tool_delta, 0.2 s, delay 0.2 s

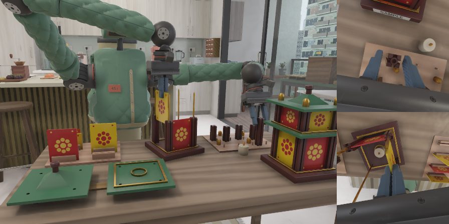R -19 128 860, 0 100 0, -87 0 -49, 2. L 372 247 932, 9 89 -44, -98 0 -21, 39. Camera 1115, 0 22 98, 100 -1 0

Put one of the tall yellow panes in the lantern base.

R500500569500500500498 L500500500
